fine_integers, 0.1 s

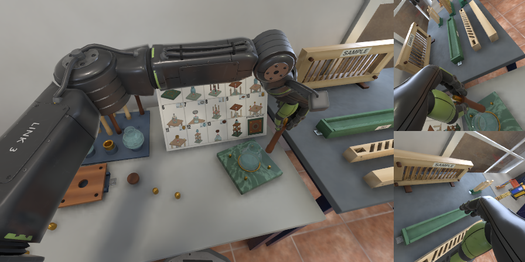R 521 -523 1091, -1 0 -100, 76 -65 0, 96, tips 15 -12 123, 21 106 124, 4 106 125, -13 107 122, -28 104 102. L 426 -220 963, -1 1 -100, -41 91 1, 12, tips 15 -33 124, 24 -58 125, 6 -61 125, -10 -43 56, -22 -42 51. Base. Camera 101 -2 1306, 66 2 -75, 2 -100 0
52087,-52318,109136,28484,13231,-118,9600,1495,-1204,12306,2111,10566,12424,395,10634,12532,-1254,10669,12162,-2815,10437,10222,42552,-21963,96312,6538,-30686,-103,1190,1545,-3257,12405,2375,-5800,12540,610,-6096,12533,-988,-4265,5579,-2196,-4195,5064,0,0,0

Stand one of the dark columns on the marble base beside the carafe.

52122,-52298,109127,28474,13232,-130,9600,1492,-1200,12307,2113,10562,12425,393,10631,12533,-1256,10666,12164,-2816,10434,10224,42403,-24313,92283,6285,-30756,-106,12,1722,-5045,11803,2201,-4994,12224,610,-5096,12033,-1000,-4286,5579,-2142,-4151,5085,-10,7,-1
